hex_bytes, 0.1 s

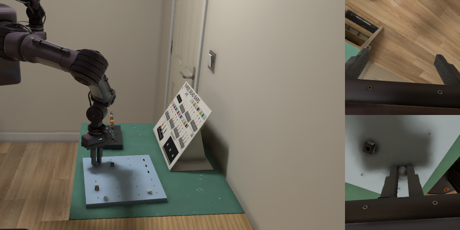R -244 728 1313, 0 100 0, -71 0 -70, 15. L -643 444 1841, 0 100 0, -61 0 79, 110. Base. Camera 764, 3 36 93, 100 -8 0

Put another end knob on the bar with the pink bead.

7D87D276B7FF800717FFF800800800800800800000800800800
